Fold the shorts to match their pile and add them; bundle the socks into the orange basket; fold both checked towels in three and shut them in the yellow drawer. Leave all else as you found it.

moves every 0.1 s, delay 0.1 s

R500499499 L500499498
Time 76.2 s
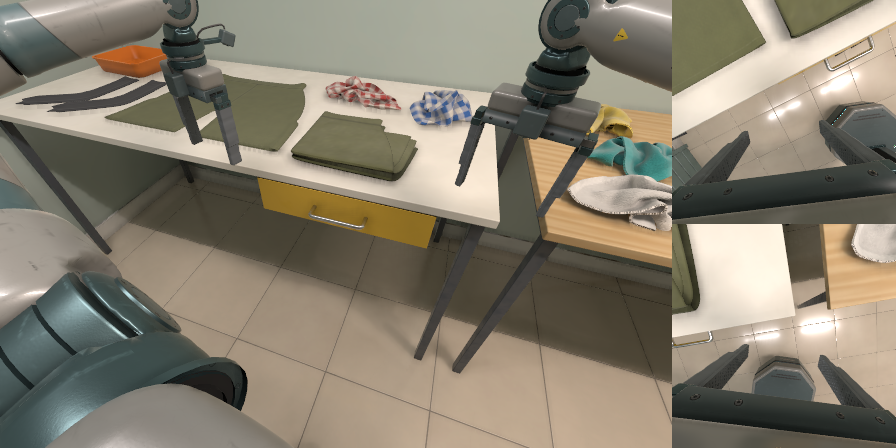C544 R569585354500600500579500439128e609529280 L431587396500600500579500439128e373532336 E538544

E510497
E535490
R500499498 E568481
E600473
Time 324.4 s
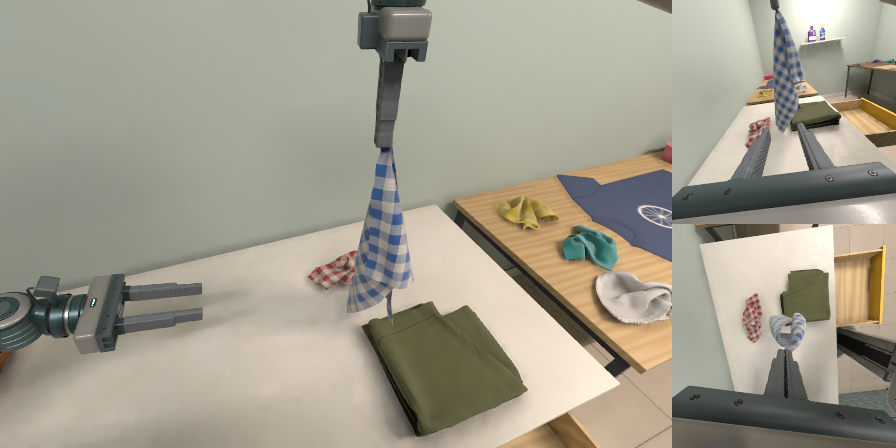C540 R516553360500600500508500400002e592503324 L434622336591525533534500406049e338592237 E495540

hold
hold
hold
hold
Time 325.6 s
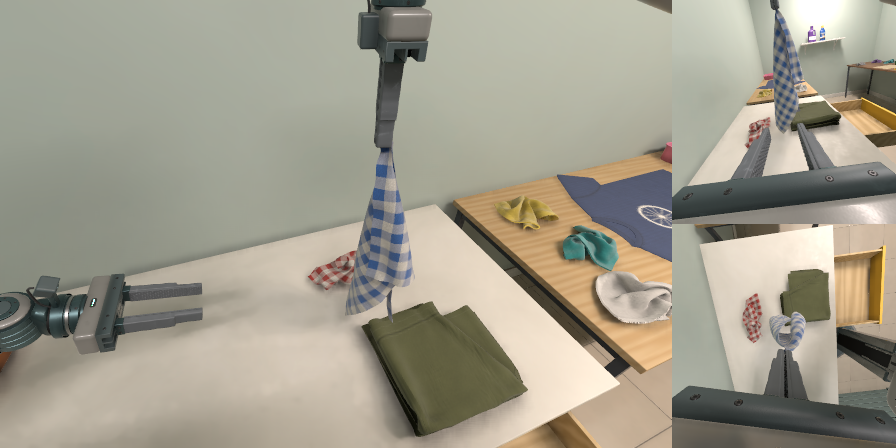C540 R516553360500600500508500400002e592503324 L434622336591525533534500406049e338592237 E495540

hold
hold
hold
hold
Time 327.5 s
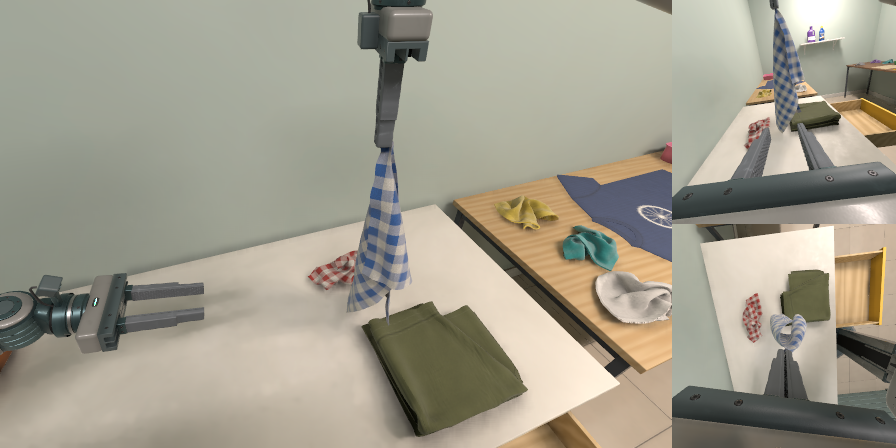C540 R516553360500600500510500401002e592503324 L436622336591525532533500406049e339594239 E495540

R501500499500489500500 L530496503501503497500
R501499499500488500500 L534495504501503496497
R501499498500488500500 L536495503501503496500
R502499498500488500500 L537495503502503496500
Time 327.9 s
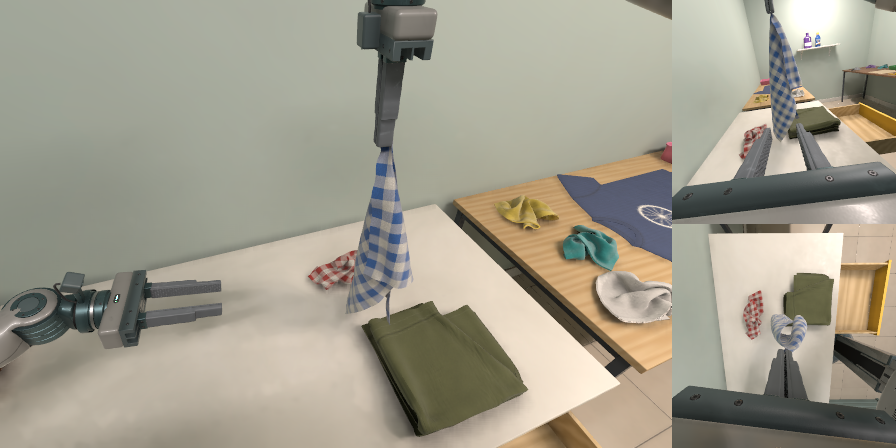C540 R516553360500600500523500403002e591504325 L446620338593520529530499405045e342600245 E495540

R502499498500487500500 L537495503502503496500
R502499499500487500500e499502502 L536495504502503496497e516520522
R501499499500487500500 L536495504501503495500e517518523
R501499499500488500500 L536495504501503495500e518518523
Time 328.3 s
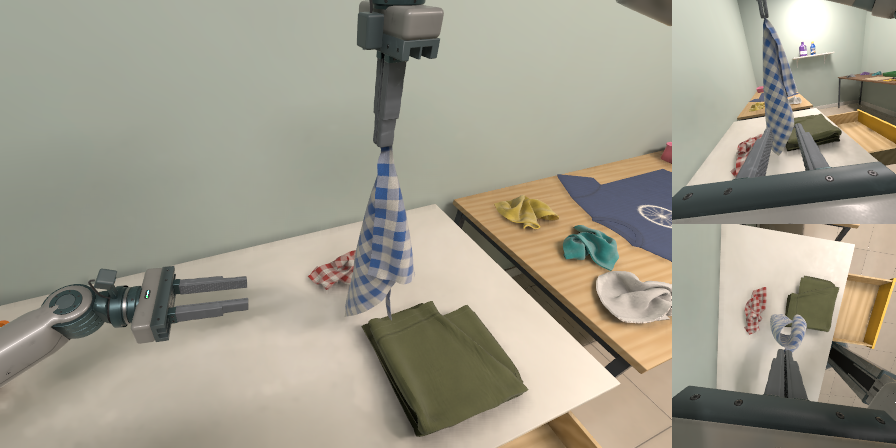C540 R516553360500600500538500407002e591505325 L458619339595515526526500404042e347607252 E495540

R501499498500487500500 L536496503501503496500
R501499498500487500500 L536495503501503496497
R502499498500487500500 L536495504501503496500
R501500499500488501500 L536495503501503496500
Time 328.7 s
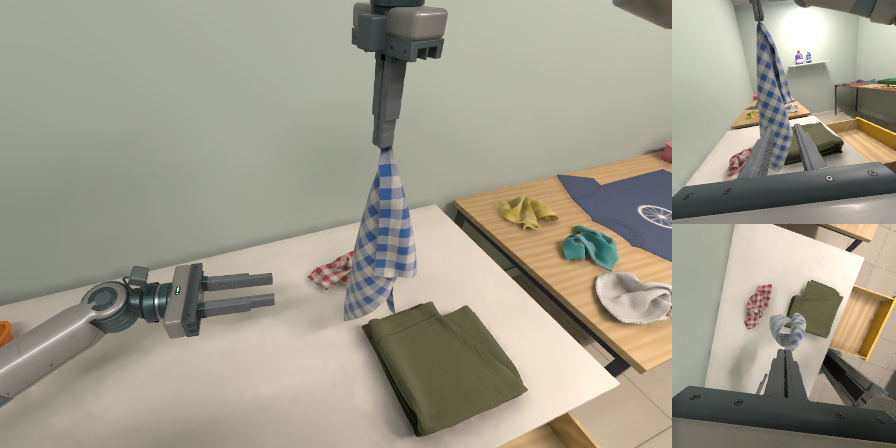C540 R516553360500600500550500413002e591506326 L469618341597510523523500403039e352612258 E495540

R501499499500488501500 L536495504501503496500
R501499499500487500500 L535495504502503496500e522516522
R501499498500488500500 L533496503502502496500
R501499498500489500500 L530496503501502496497
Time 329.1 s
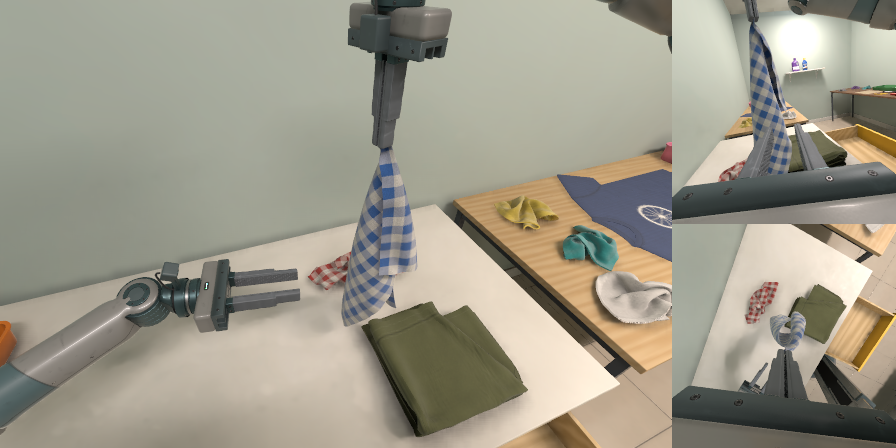C540 R516553360500600500564500423002e591507327 L483617343598504519519500402039e361620267 E495540

R501499498500491500500 L524497502501502497500
R501499499500493500500 L519497501
L511498500
hold
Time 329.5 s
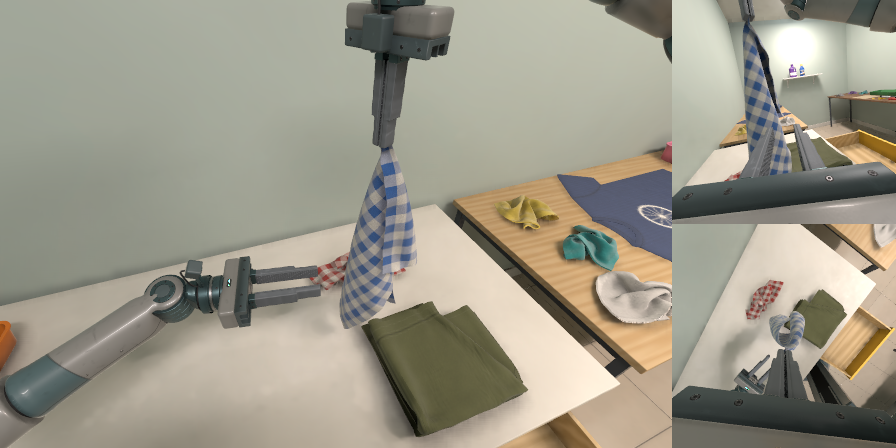C540 R516553360500600500571500429002e591508327 L490616344599501517517500401036e366623270 E495540

L501499499
hold
hold
hold
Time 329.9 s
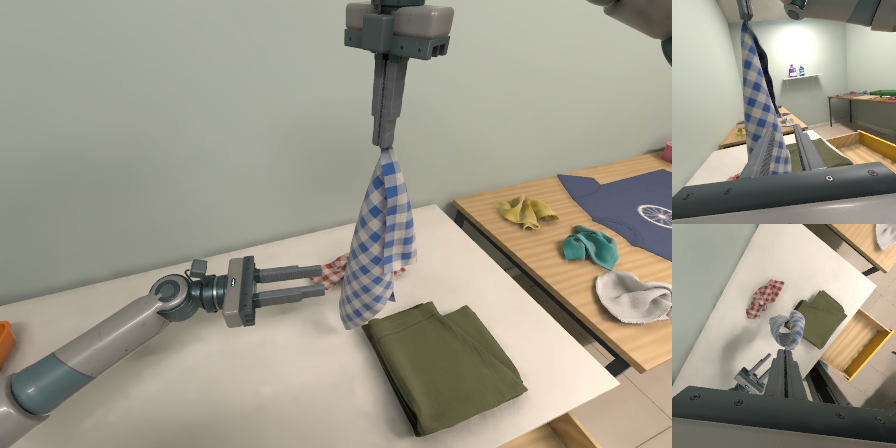C540 R516553360500600500572500430002e591508327 L491616344599501517517500401036e367623271 E495540

hold
hold
hold
R500499498
hold
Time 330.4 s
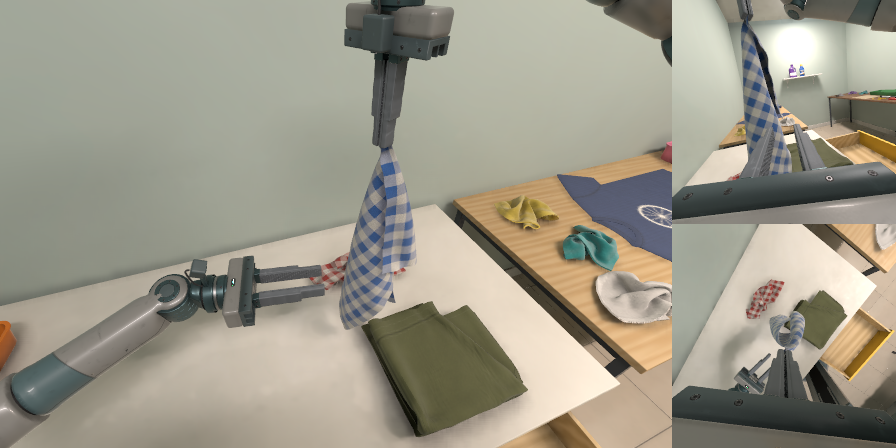C540 R516553360500600500572500430002e591508327 L491616344599501517517500401036e367623271 E495540

hold
hold
hold
hold
hold
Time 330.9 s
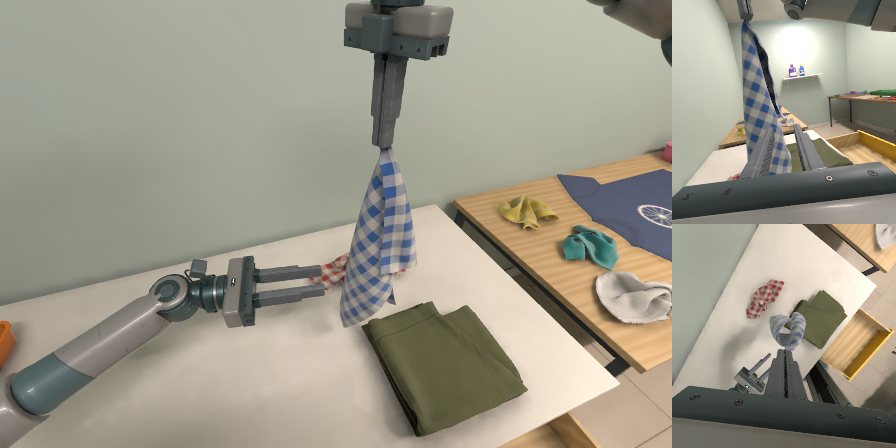C540 R516553360500600500572500430002e591508327 L491616344599501517517500401036e367623271 E495540

hold
hold
hold
hold
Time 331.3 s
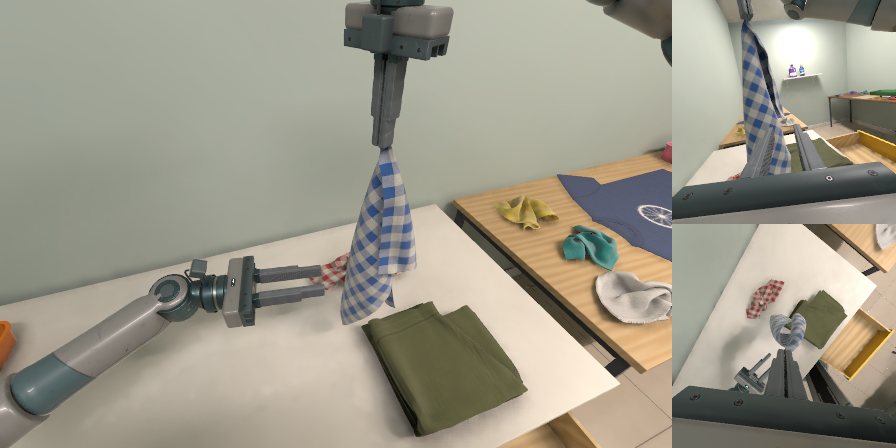C540 R516553360500600500572500430002e591508327 L491616344599501517517500401036e367623271 E495540

hold
hold
hold
hold
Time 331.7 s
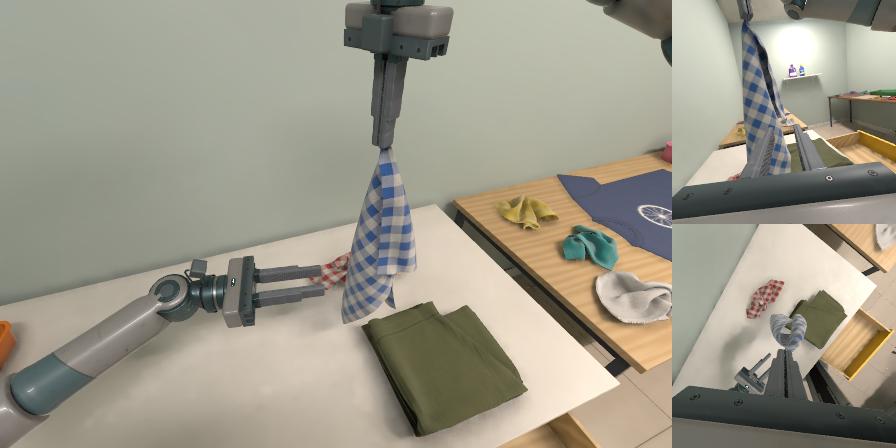C540 R516553360500600500572500430002e591508327 L491616344599501517517500401036e367623271 E495540

hold
hold
hold
hold
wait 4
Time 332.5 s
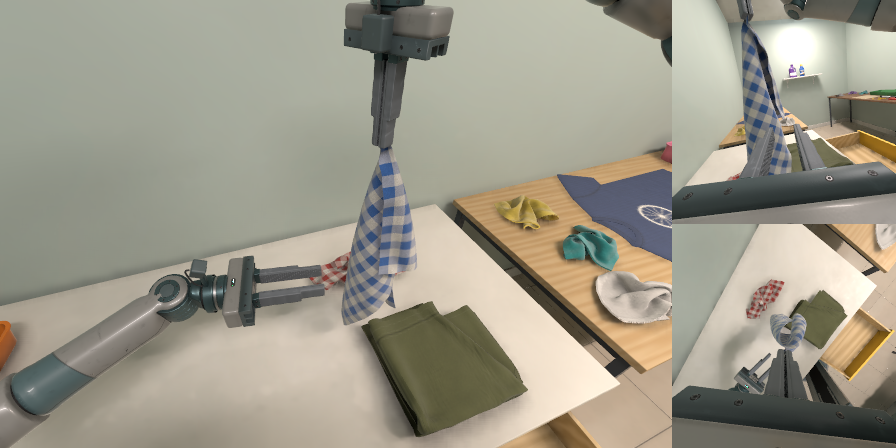C540 R516553360500600500572500430002e591508327 L491616344599501517517500401036e367623271 E495540

hold
hold
hold
hold
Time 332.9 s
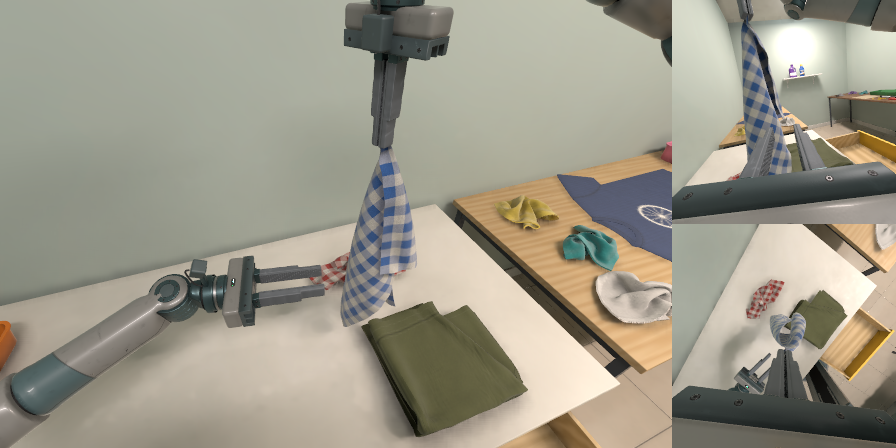C540 R516553360500600500572500430002e591508327 L491616344599501517517500401036e367623271 E495540

hold
hold
hold
hold
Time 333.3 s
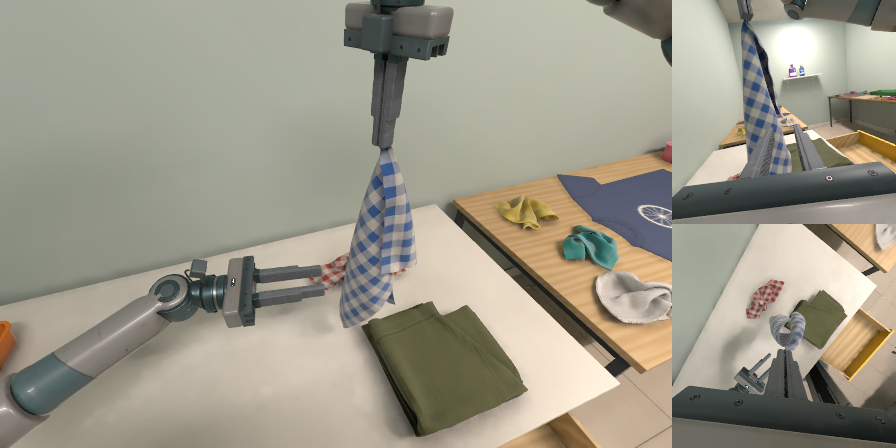C540 R516553360500600500572500430002e591508327 L491616344599501517517500401036e367623271 E495540

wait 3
L504499498
L508499497500499499500
L514500497
R501499498 L518500497500498499500
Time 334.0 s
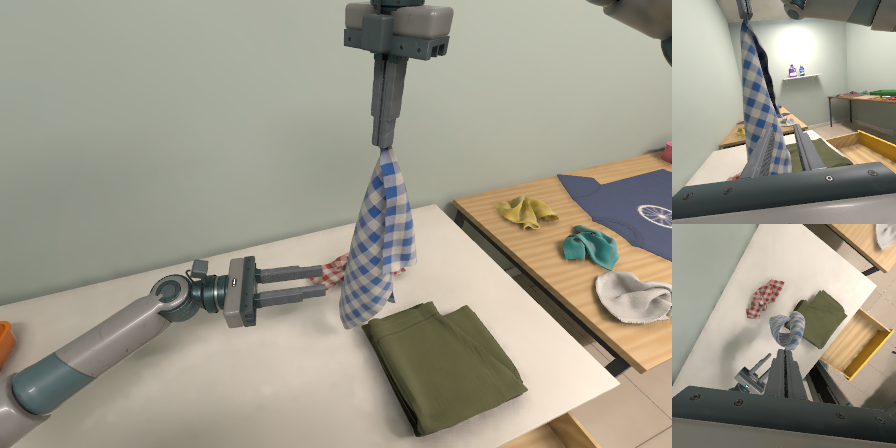C540 R516553360500600500572500430002e591508327 L492616344599500517517500401036e367623271 E495540

L522500497500498500500
L524500497500497500500e508499513
L525499498
L526500499500498500500
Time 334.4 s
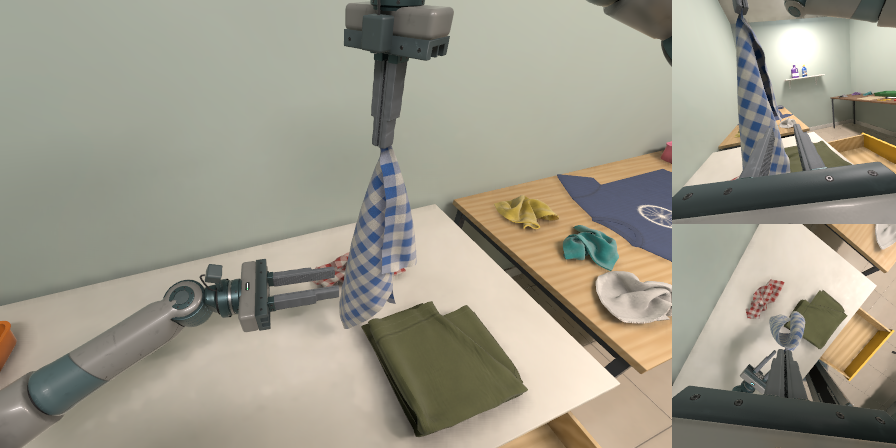C540 R516553360500600500572500430002e591508327 L500616343598500520520500402036e370624275 E495540

L526499500500498500500
L526500500
L525499502
L525499503
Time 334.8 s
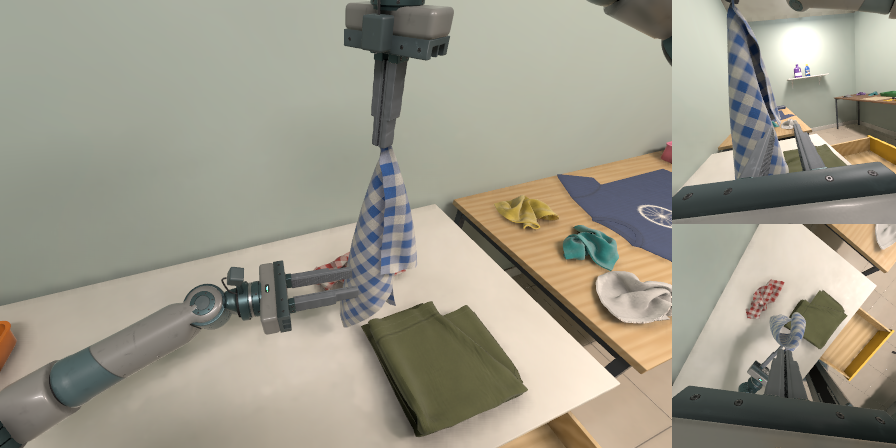C540 R516553360500600500572500430002e591508327 L509616343598499522522500402036e374624281 E495540

L523499504
L521499504e514496519
L517499504
L513499503
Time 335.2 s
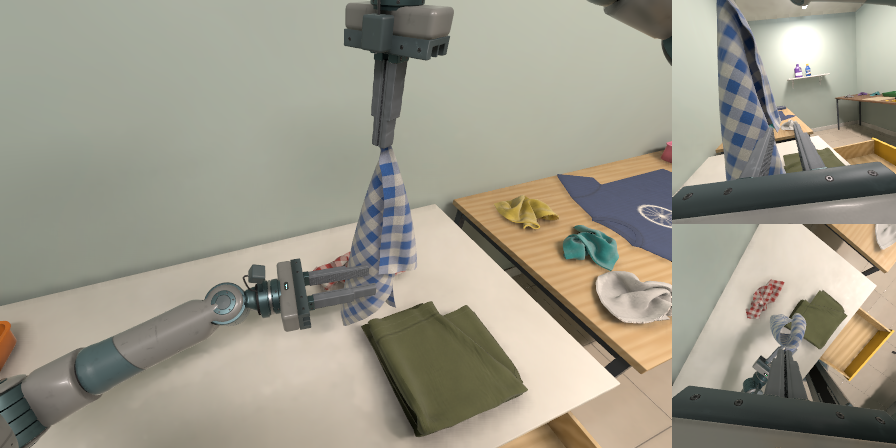C540 R516553360500600500572500430002e591508327 L517616345598499522522500402036e379623287 E495540

L508499501
L503499500
hold
hold
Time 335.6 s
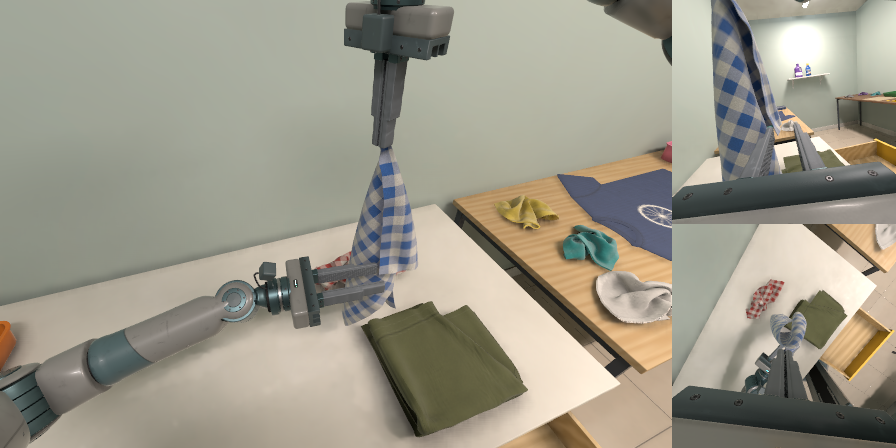C540 R516553360500600500572500430002e591508327 L519616346598500522522500402036e380622288 E495540

hold
hold
L500499499
hold
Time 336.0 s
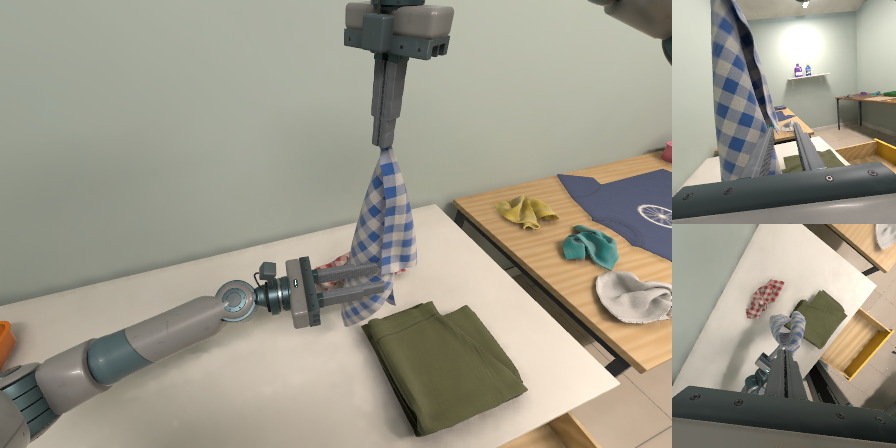C540 R516553360500600500572500430002e591508327 L519616346598500522522500402036e380622288 E495540

hold
hold
hold
hold
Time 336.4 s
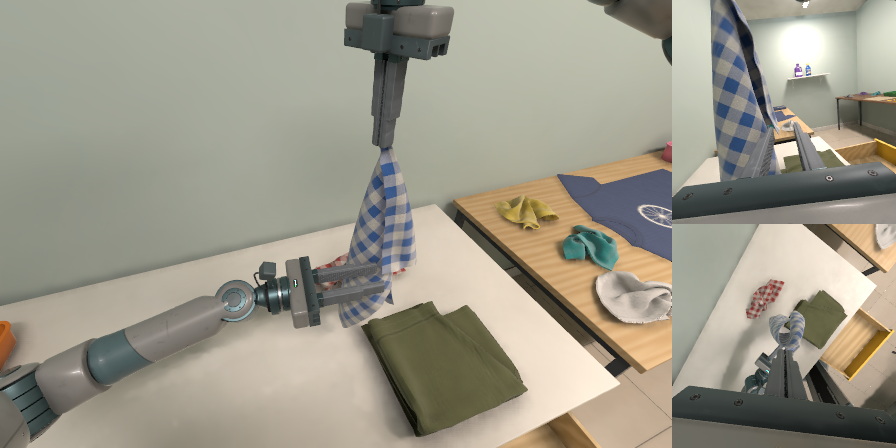C540 R516553360500600500572500430002e591508327 L519616346598500522522500402036e380622288 E495540

hold
hold
L501500500
L503500501
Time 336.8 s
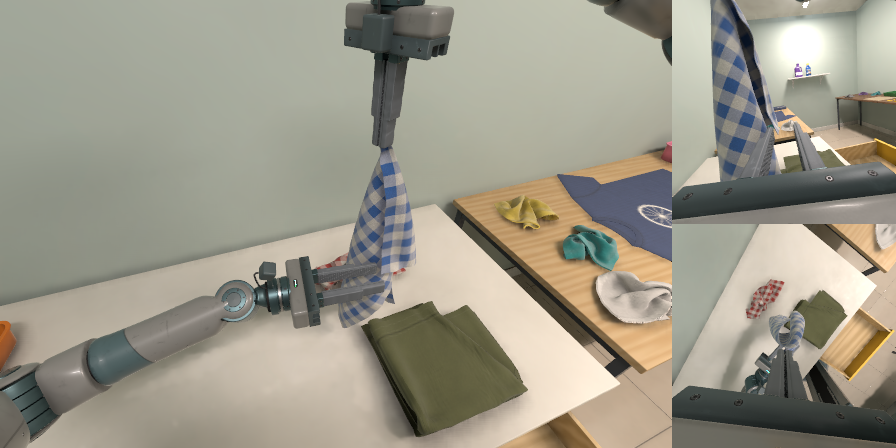C540 R516553360500600500572500430002e591508327 L519616346598500522522500402036e380622288 E495540

L506500502
L508499502
L510499503
L512499502
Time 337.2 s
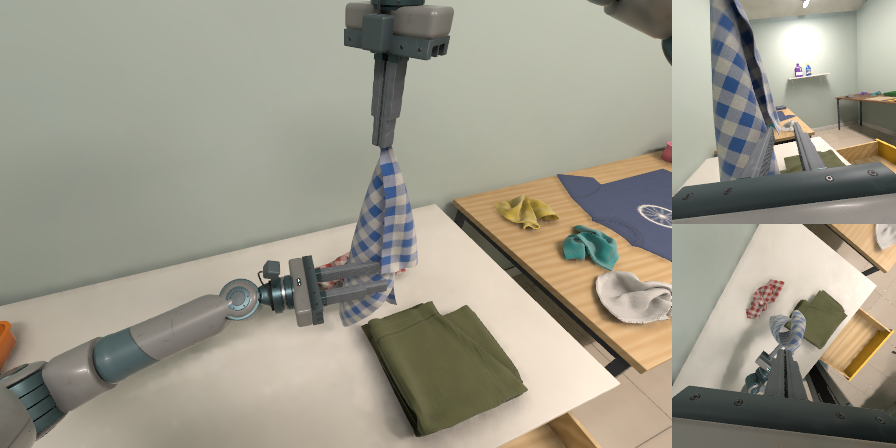C540 R516553360500600500572500430002e591508327 L521616347598500522522500402036e382623289 E495540

L512499502
L512499501
L510499501
L507499499
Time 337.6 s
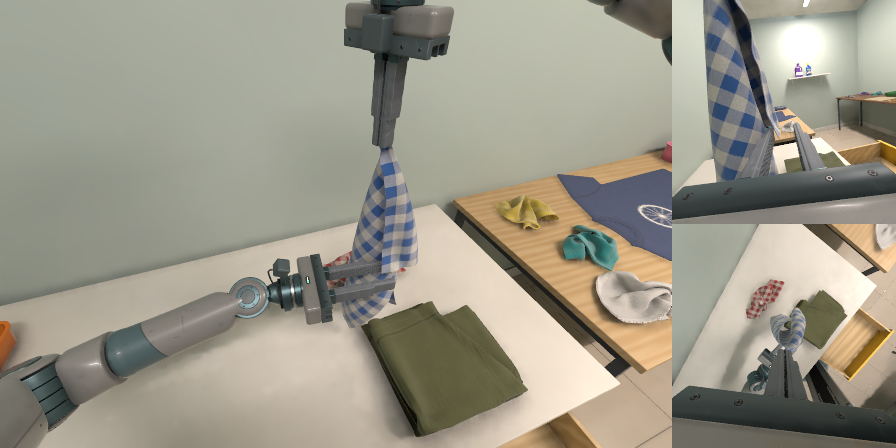C540 R516553360500600500572500430002e591508327 L525616348598499522522500402036e385622293 E495540

L504499499
hold
hold
hold
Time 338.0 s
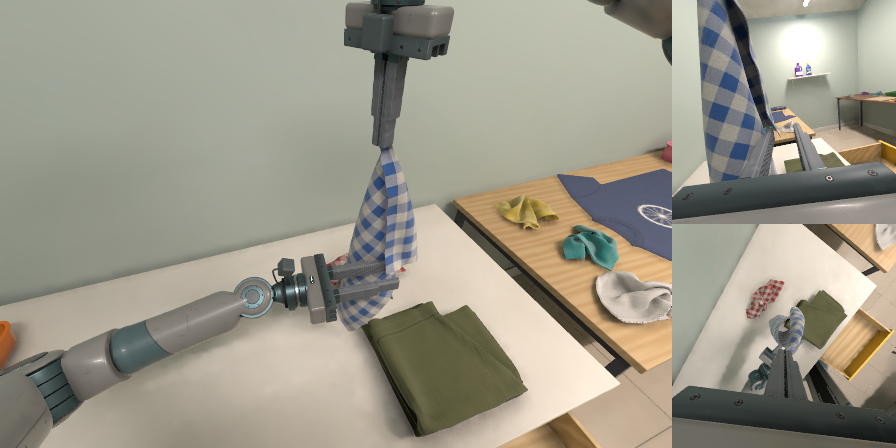C540 R516553360500600500572500430002e591508327 L526617348598500522522500402036e386622294 E495540

hold
hold
hold
hold
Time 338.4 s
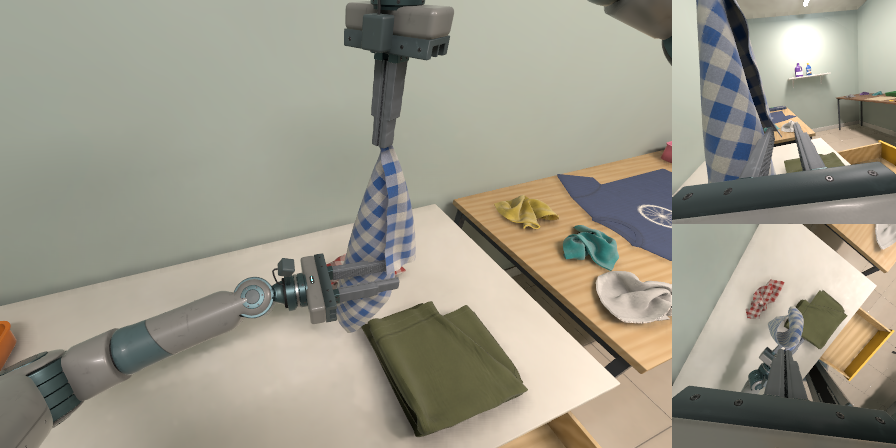C540 R516553360500600500572500430002e591508327 L526617348598500522522500402036e386622294 E495540

hold
hold
hold
hold
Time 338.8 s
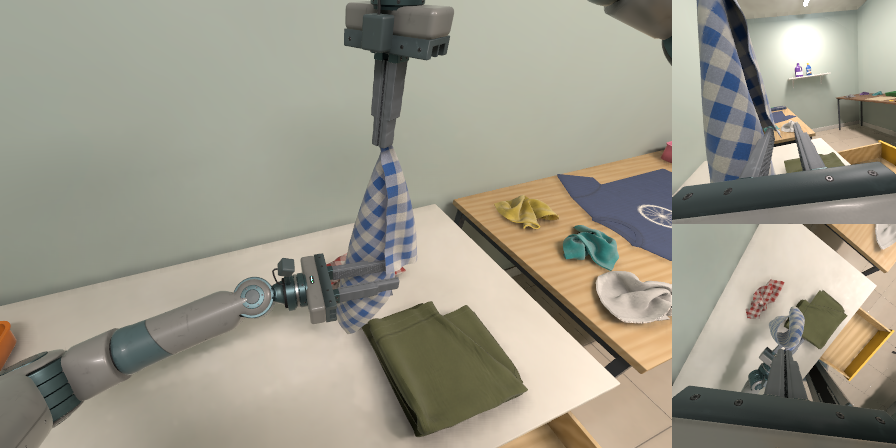C540 R516553360500600500572500430002e591508327 L526617348598500522522500402036e386622294 E495540

hold
hold
hold
hold
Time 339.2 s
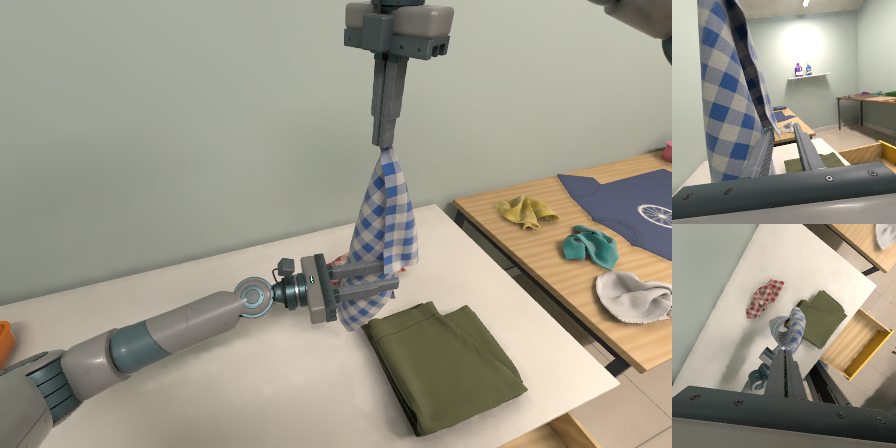C540 R516553360500600500572500430002e591508327 L526617348598500522522500402036e386622294 E495540

hold
hold
hold
hold
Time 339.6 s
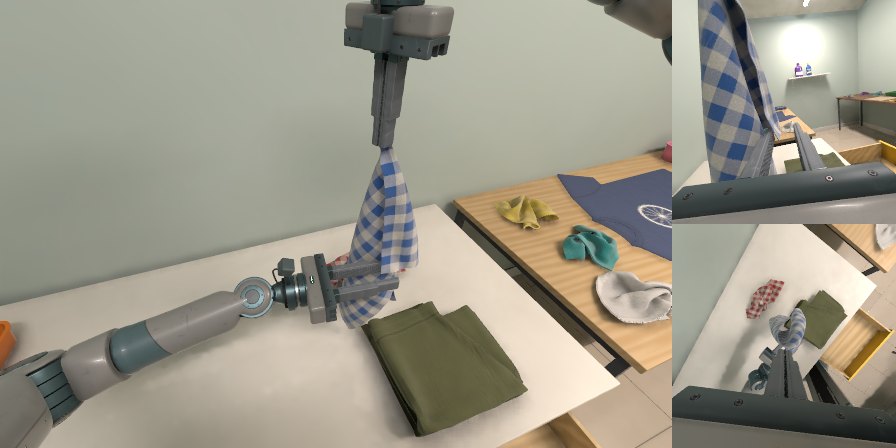C540 R516553360500600500572500430002e591508327 L526617348598500522522500402036e386622294 E495540

hold
hold
hold
hold
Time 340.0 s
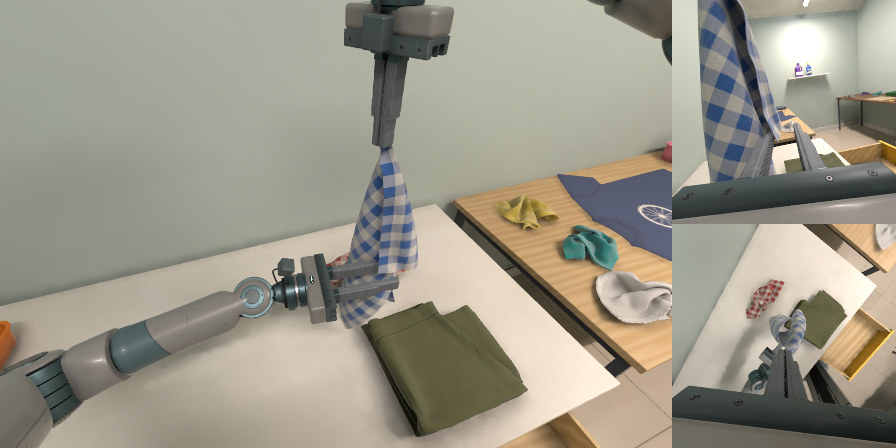C540 R516553360500600500572500430002e591508327 L526617348598500522522500402036e386622294 E495540

hold
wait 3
L501499498500500500491
L501499499
L502498500500500500491
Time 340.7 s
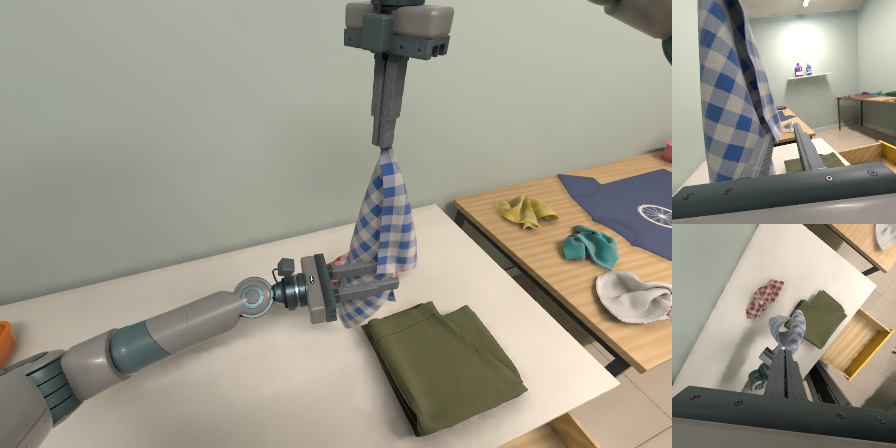C540 R516553360500600500572500430002e591508327 L526617348598500522522500402026e386622294 E495540

L502498502
L502498502500500500492
L502498502
L502498502500499501495
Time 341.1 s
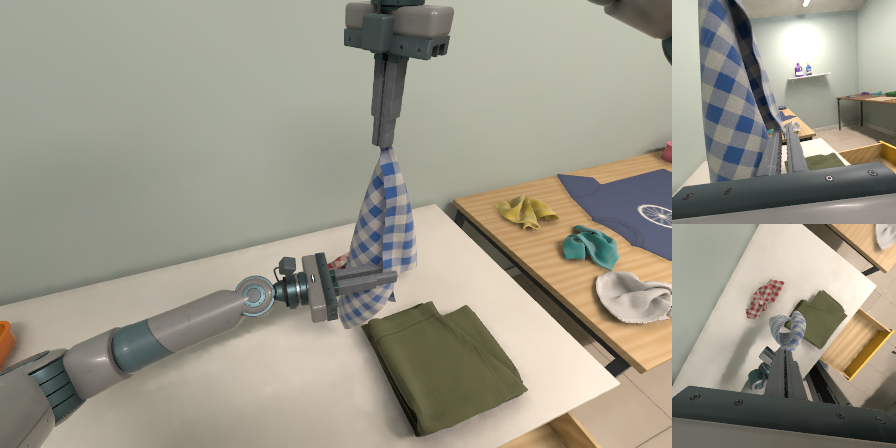C540 R516553360500600500572500430002e591508327 L527616349598500522522500402009e387622294 E495540

L503498502500499501495
L502498502
L502499500
hold
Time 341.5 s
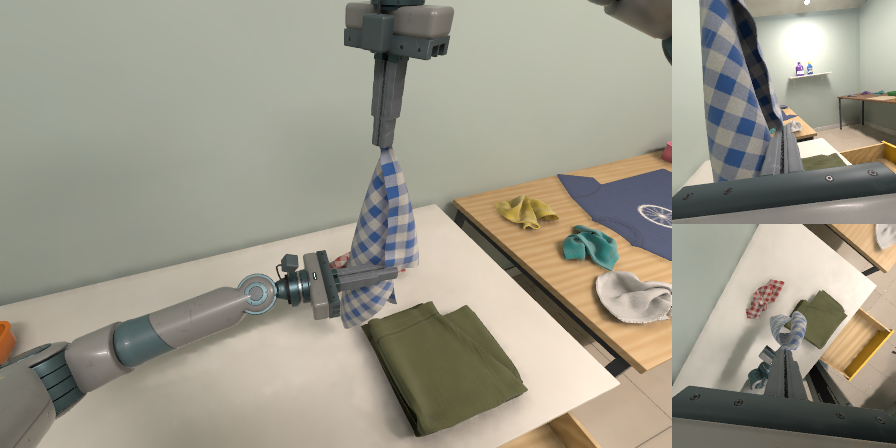C540 R516553360500600500572500430002e591508327 L528616350597500522522500403002e387620296 E495540

hold
hold
hold
hold
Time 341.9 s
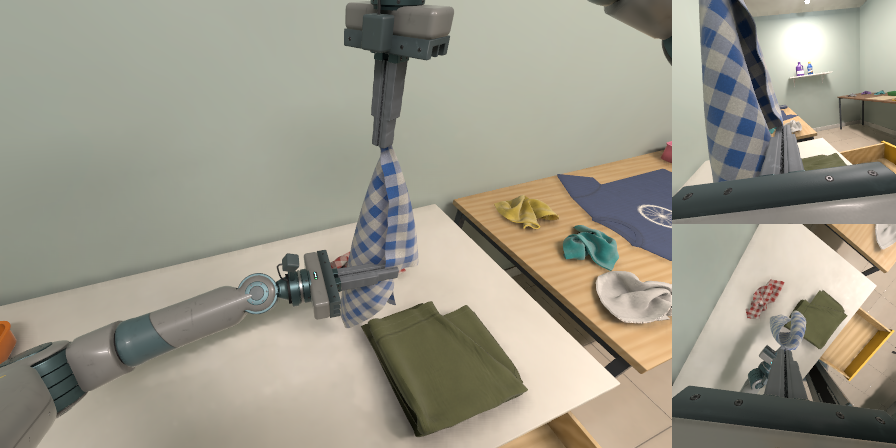C540 R516553360500600500572500430002e591508327 L528616350597500523523500403002e387620296 E495540

hold
hold
hold
hold
